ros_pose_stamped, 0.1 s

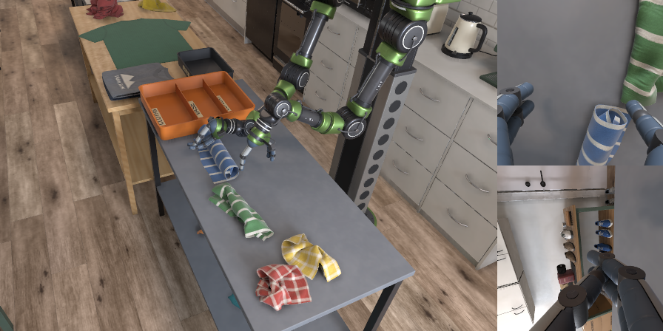R 772 -13 104, 95 1 -31, -31 -1 -95, 0, tips 0 27 140, 12 17 152, -12 17 152. L 590 196 112, 0 0 -100, 99 14 0, 112, tips 0 65 145, 12 -63 147, -12 -64 147. Base. Camera 1146 1202 1083, -35 -67 -65, -91 42 5
right_pose: {position: {x: 0.7723, y: -0.0134, z: 0.1041}, orientation: {x: -0.577, y: 0.568, z: -0.415, w: 0.415}}
right_gripper: {position: 0.0000}
right_thumb: {thumb_x: 0.0000, thumb_y: 0.0274, thumb_z: 0.1397}
right_index: {index_x: 0.0115, index_y: 0.0169, index_z: 0.1524}
right_middle: {middle_x: -0.0115, middle_y: 0.0167, middle_z: 0.1521}
left_pose: {position: {x: 0.5901, y: 0.1964, z: 0.1116}, orientation: {x: -0.657, y: -0.754, z: -0.001, w: 0.001}}
left_gripper: {position: 0.1115}
left_thumb: {thumb_x: 0.0000, thumb_y: 0.0652, thumb_z: 0.1455}
left_index: {index_x: 0.0115, index_y: -0.0633, index_z: 0.1469}
left_middle: {middle_x: -0.0115, middle_y: -0.0636, middle_z: 0.1471}
base: {forward: 0.0000, left: 0.0000, turn_left: 0.000}

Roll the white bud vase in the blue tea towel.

right_pose: {position: {x: 0.7453, y: -0.0140, z: 0.1102}, orientation: {x: -0.576, y: 0.568, z: -0.415, w: 0.416}}
right_thumb: {thumb_x: 0.0000, thumb_y: 0.0345, thumb_z: 0.1345}
right_index: {index_x: 0.0115, index_y: 0.0126, index_z: 0.1511}
right_middle: {middle_x: -0.0115, middle_y: 0.0147, middle_z: 0.1511}
left_pose: {position: {x: 0.5903, y: 0.1964, z: 0.1115}, orientation: {x: -0.657, y: -0.754, z: -0.001, w: 0.001}}
left_gripper: {position: 0.1118}
left_thumb: {thumb_x: 0.0000, thumb_y: 0.0649, thumb_z: 0.1456}
left_index: {index_x: 0.0115, index_y: -0.0637, index_z: 0.1468}
left_middle: {middle_x: -0.0115, middle_y: -0.0640, middle_z: 0.1470}
base: {forward: 0.0000, left: 0.0001, turn_left: 0.000}
